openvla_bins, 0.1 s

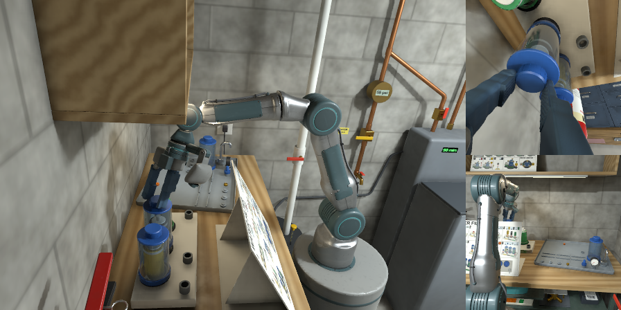R -200 134 877, -32 95 3, 82 29 -49, 42. Base. Camera 720, 7 -90 -42

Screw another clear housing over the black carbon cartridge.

128 129 129 129 128 127 89 128 128 128
